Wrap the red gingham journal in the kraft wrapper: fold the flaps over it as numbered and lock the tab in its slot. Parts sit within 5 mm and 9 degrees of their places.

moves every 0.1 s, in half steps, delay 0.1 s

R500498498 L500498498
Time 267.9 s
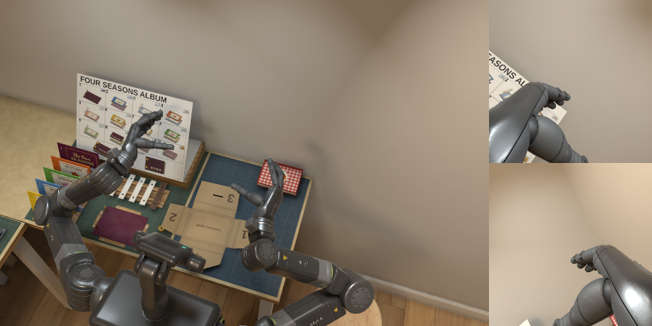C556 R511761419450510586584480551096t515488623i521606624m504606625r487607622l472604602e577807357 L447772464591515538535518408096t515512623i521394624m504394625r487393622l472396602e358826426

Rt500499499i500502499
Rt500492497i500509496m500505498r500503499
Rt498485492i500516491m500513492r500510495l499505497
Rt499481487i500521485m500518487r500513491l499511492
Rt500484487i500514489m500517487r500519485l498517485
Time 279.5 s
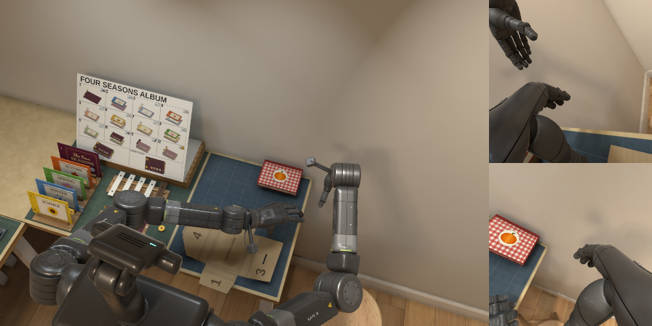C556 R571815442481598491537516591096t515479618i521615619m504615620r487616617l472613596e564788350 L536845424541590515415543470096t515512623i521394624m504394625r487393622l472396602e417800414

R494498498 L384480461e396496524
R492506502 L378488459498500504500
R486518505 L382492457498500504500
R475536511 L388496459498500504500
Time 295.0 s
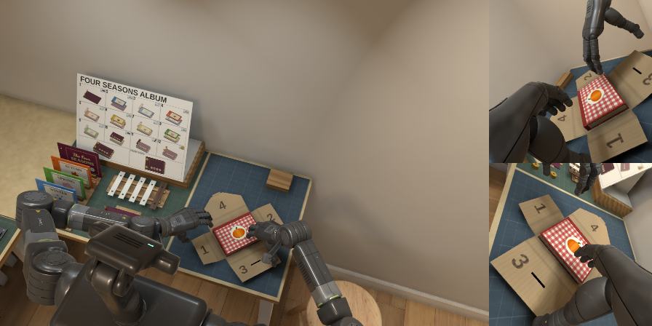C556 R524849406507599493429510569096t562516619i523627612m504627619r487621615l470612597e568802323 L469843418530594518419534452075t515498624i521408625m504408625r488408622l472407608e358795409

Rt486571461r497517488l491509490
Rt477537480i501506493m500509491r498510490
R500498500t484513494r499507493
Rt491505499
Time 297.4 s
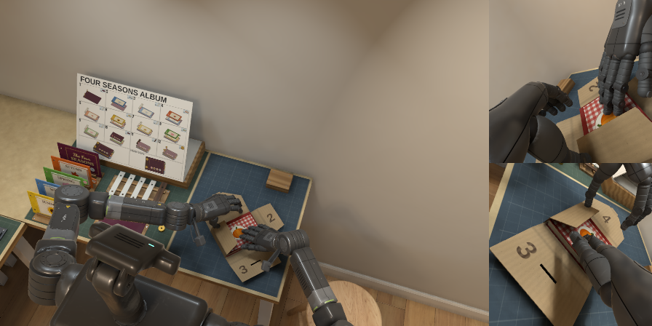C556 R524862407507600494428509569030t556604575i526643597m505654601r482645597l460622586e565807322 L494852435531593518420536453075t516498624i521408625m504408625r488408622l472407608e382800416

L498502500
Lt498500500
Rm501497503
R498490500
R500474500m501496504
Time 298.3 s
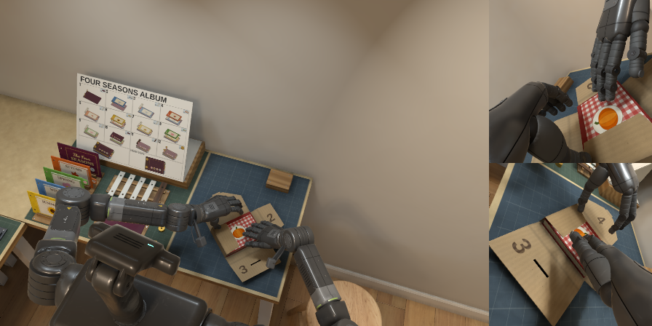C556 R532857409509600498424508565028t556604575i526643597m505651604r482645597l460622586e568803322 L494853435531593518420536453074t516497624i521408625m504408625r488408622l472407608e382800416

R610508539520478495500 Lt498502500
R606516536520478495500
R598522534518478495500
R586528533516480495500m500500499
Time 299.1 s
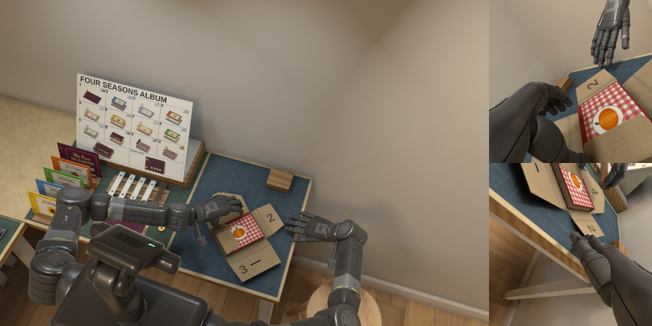C556 R566868424510597522410500544029t556604575i526643597m504653602r482645597l460622586e562804335 L494853435531593518420536453075t514498624i521408625m504408625r488408622l472407608e382800416

R471492520
R471472514e506490502 Lt500502500
R472456504i500500501
R466446496
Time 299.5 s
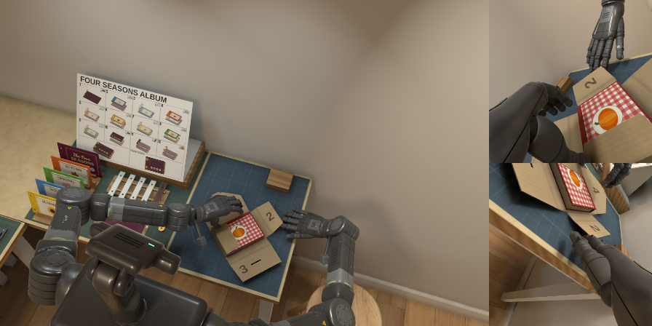C556 R561866428511597522411500545029t556604575i527643597m504653601r482645597l460622586e563803336 L494853435531593518420536453075t514498624i521408625m504408625r488408622l472407608e382800416

R459450488i500501500
R449458483i500501499
R441474478i500501498 Lt501503499
R437488478
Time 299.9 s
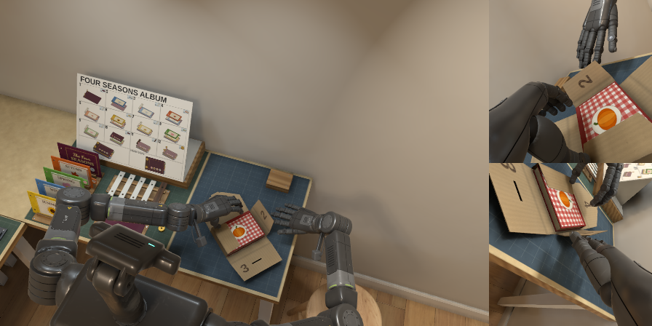C556 R551856425511597522411500545029t556604575i526643598m504653601r482645597l460622586e566802330 L494853435531593519420536453075t514498624i521408625m504408625r488408622l472407608e382800416

R441508478i501501499
R449526481i501502497 Lt501503500
R463538484i501502496 L500502498498500504500
R479538491i502502496 L502508500491500513500t502502500i500498500
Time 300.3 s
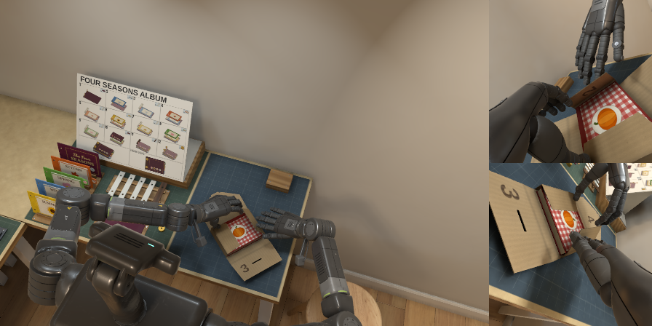C556 R540859422511597522411500545029t556604575i524642599m504653601r482645597l460622586e565805326 L494853435531593518420536453072t514497624i521413625m504408625r488408622l472407608e382799416

R488532495i504502496 L506510502487500519500t502504500i500492500
R498514500i504502496 L506514502487500523500i500498500
Ri503502495 L504516500487500523500
Ri503502495m500499502 L502516500487500523500
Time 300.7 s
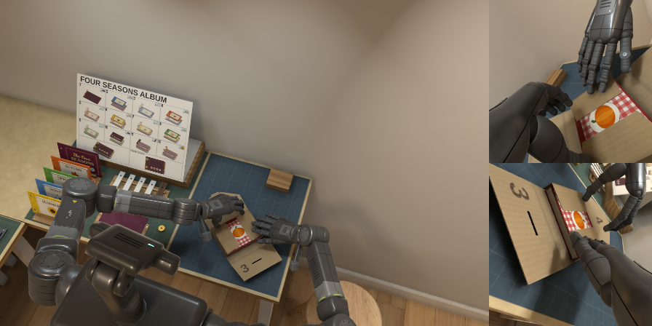C556 R538864421510597522411499545030t556604575i526643598m504654601r482645597l460622586e564807326 L495855436516598510415519450076t514499624i521408625m504408625r488408622l472407608e391791422

Ri502503494 L502518500487500523500t503502500
Ri500500499 L502518502487500523500e547468513
Ri498500502 L500516500489500517500
hold
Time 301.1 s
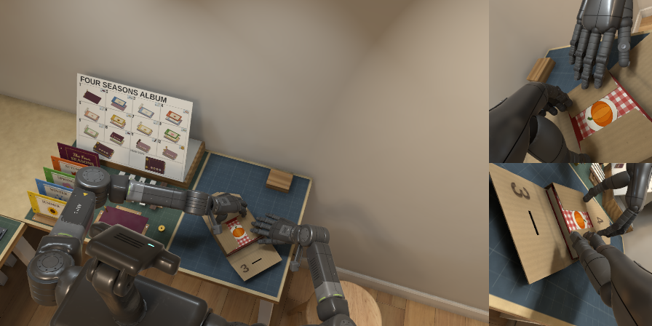C556 R538864421510597522411499545031t556604575i528645593m504654601r482645597l460622586e564807326 L496858437499600500414499450076t515499624i521408625m504408625r488408622l472407608e400784424

Ri499498503 Lt501501501
Rm501499501 Lt501500501
Lt500500501
Ri500500501m501498502 L494510496498500504500i500502500m500500501
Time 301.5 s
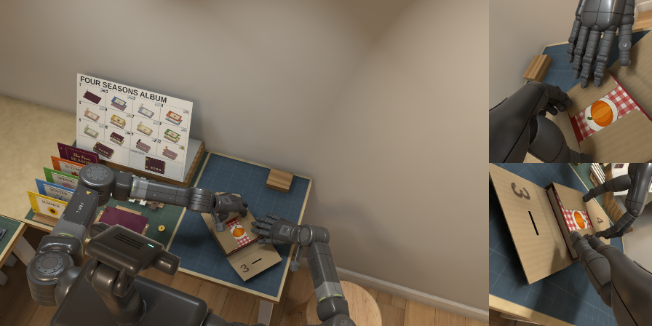C556 R538864421511597522411500545030t556604575i527644596m504654601r482645597l460622586e564807326 L496858436499600499414499450077t517500625i521408625m504408625r488408622l472407608e400784424

Lt499493500i500505500m500502500
Rm501498502 Lt499484500i500509500m500504500
Ri500498502 L494510496t500477499i500512500m500506500
R498488500i500497503m501498502 Lt500486500i500509501m500504501l500499500
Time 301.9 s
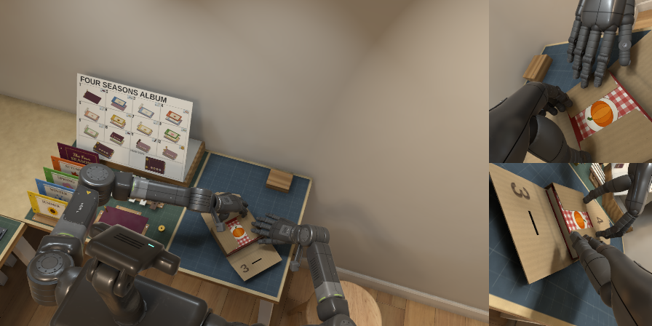C556 R538864421510597522411499545030t556604575i527644597m504654601r482645597l460622586e564807326 L496858437498600499414498449065t516491625i521411625m504410624r488408622l472407608e400784424

R498472496i500498502 Lt500502500i500500501m500498501r500498500l500498499
R504468470496510502500i500501499m500500501 Lt499519500i500492501m500493501r500496500l500497499
R508478432494522506500m500501499 Lt499521499i500490500m500491500
R512490399489532509500m499501499e538466402 Lt499517498i500489499m500491500
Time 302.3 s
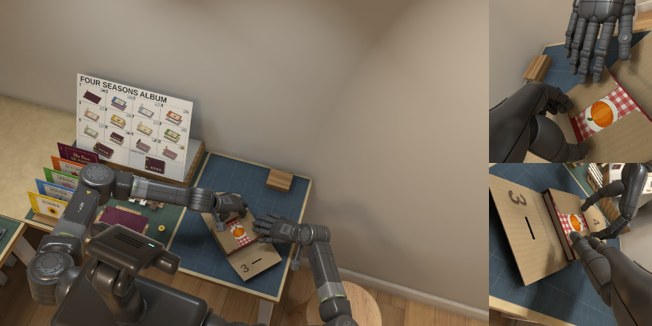C556 R539860416511597520413500549029t556604575i527643598m505653603r482645597l460622586e568804319 L496857436499600499414498450067t515493625i521412626m504410625r488405622l472405607e400784424

R515496381487538511500e539450388 Lt500511498i500490499m500493500
R515498377487540511500 Lt500508498i500492498
R515500375487540511500 Lt500505499m500496500
R515500381487538513500 Lt500502500i501500500m500495501
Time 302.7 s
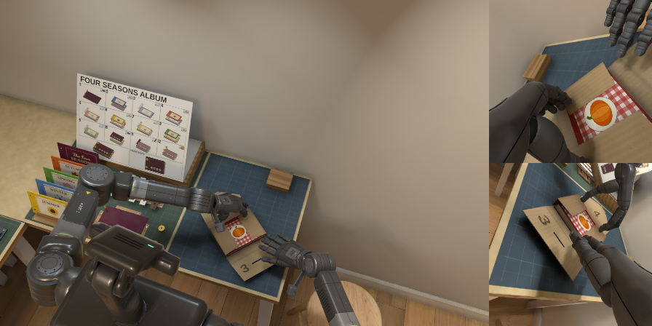C556 R542859390507599509430498572030t556604574i527644597m504654602r482645597l460622586e575790295 L496858436498600499414498449089t515507623i521401625m504405625r488404622l472404607e400784424

R515502391487536511500 Lt501499501i500503501
R509516422490526507500 Lt501498501
R500540464494514504500 Lt501497501i500503500m501495501
R492546504 Lt501497501m501495501
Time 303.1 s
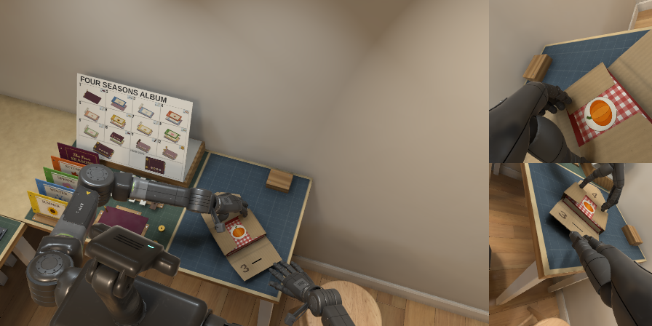C556 R544862369501600501448500586030t556604574i527644597m504654602r482645597l460622586e577778284 L495858436498600499414498449088t515506624i521403625m504404625r488404622l472404607e400784424

R486534525 Lt501497500
R480514537500500500500 Lt500497500
R476498541
R475480543 Lt500498500
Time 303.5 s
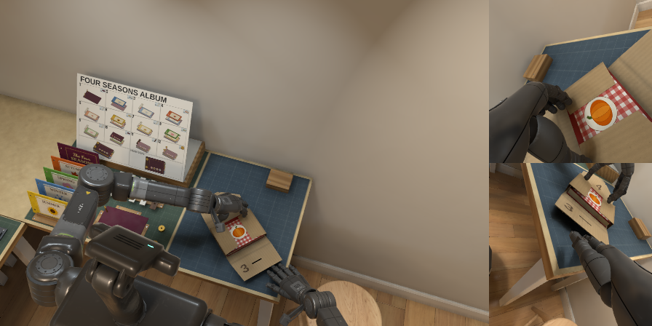C556 R541868374500600500449500586030t556604574i527644597m504653602r482645597l460622586e574788288 L496858436498600499414498449083t515503624i521405625m504405625r488404622l472404607e400784424

R475468543 Lm500494501
R476462541
R476460539
R473462542
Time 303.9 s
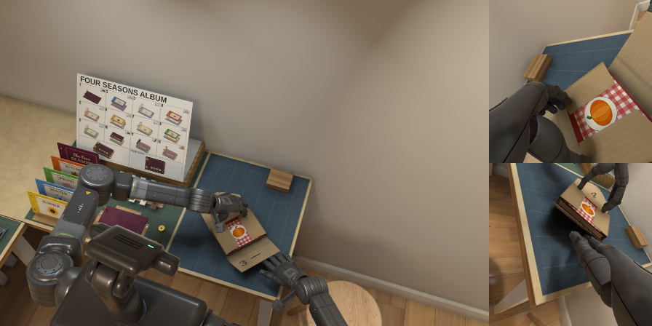C556 R536861383501600500449500586030t556604574i527644597m504653602r482645597l460622586e573793294 L496858436498600499414498449082t515502624i521405625m504404625r488404622l472404607e400784424

R471466546
R469476550m501501498
R469488550
R471504548m501502497
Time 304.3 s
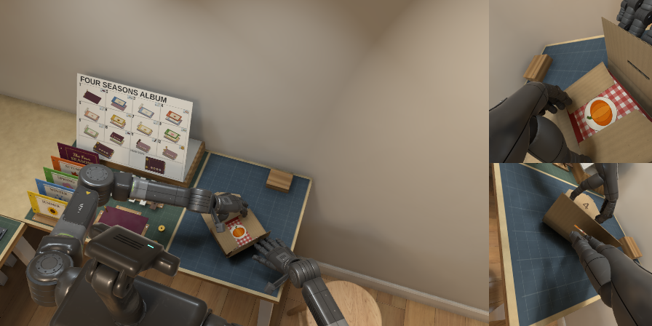C556 R530856393500600500449500586029t556604574i527644597m504652603r482645597l460622586e571800303 L496858436498600500414498449082t515502624i521405625m504404625r488404622l472404607e400784424

R473522544m501501498
R480534531m500502498 Lt500500501
R489538515
R496530506m499502498
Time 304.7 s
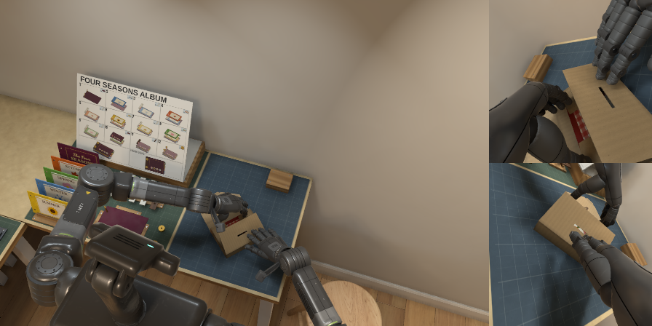C556 R525861401500600501449500586030t556604574i527644597m505653601r482645597l460622586e566807309 L496858436498600499414498449082t515502625i521405625m504404625r488404622l472404607e400784424

R498516504m499500500 Lt500501500m500495501
R498504504m499500501 L496504498
Rm500500501 L496492498
Rm500498502 L494478504498496502500
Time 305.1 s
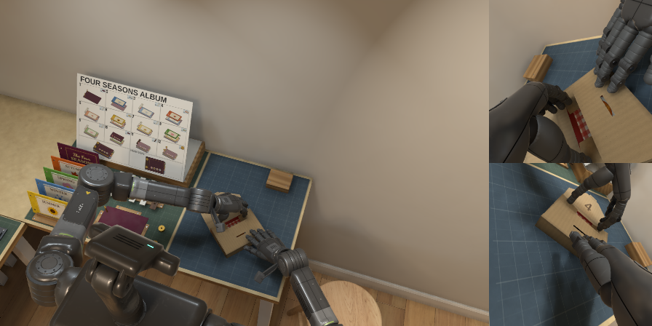C556 R525864402500600501449499586031t556604574i527644597m504656599r482645597l460622586e566808310 L495857436498600499414498449083t515502625i521405625m504402626r488404622l472404607e400784424

Rm500497503 L489466511498488502500t500498501i500502501m500502500
Rm499496505 L487470511496486502500t500489501i500507501m500506499
Rm499495506 Lt501479501i499512501m500509499
Rm499499500 Lt500504499i500497500m500500499
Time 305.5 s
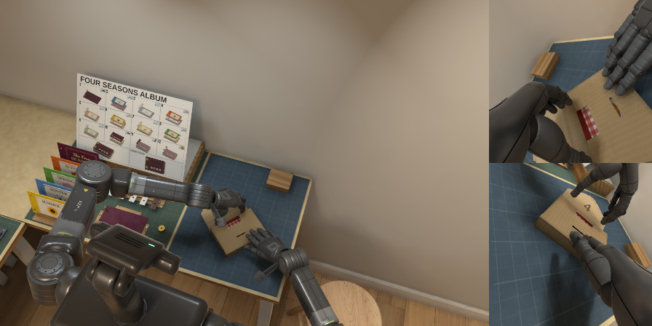C556 R525863402500600502449498586030t556604574i527644597m505654602r482645597l460622586e566808309 L494852438497600497418496443074t515495626i521409626m504404626r488404622l472404607e399781425

Rm499495504 Lt500511498m500498500
Rm499499499
Rm499495504
Rm499500498
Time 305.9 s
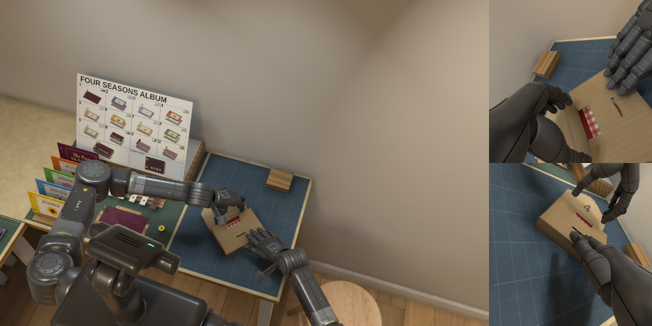C556 R525863402500600502449498586029t556604574i527644597m504653603r482645597l460622586e566808309 L494852438497600497418495443082t515501625i521405626m504404625r488404622l472404607e399781425

Rm499500498
Rm499500497 L496500500
Rm500500497
L498498500
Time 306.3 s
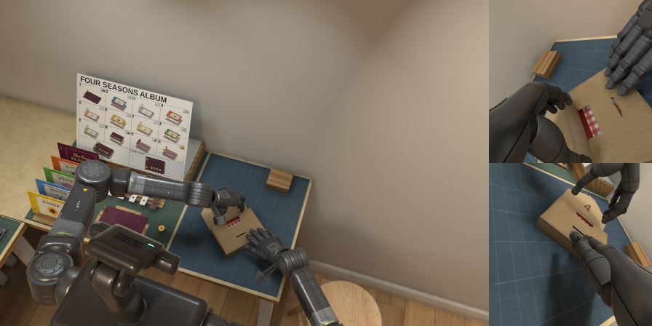C556 R525864402500600501449499586030t556604574i527644597m504655599r482645597l460622586e566808309 L493852438497600497418495443083t515502624i521404626m504404625r488404622l472404607e398781425

Rm500499498
Rm499499500
Ri500501499m499499501 L496498500500498500500t500495500i500503500m500504500r500504500l500504502
Rm500499503 L492496506500492502500t500489500i500508500m500510500r500510500l500509503
